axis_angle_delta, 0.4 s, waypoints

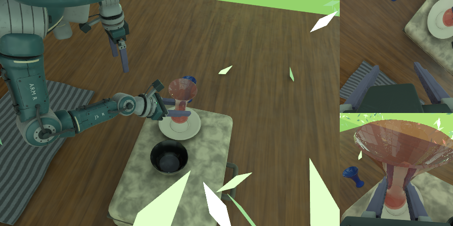R 364 -246 230, 85 -7 -51, -14 -99 -9, 34. L 238 -36 334, 0 0 -100, 0 -100 0, 80. Camera 46 -718 911, 31 55 -78, 87 -49 0

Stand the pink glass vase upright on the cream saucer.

right position: 0.1 0.0 -1.1; rotation: -0.99 0.14 0.06 5.4; gripper: 2.8
left position: 0.0 -0.1 0.0; rotation: -0.97 0.25 -0.06 0.1
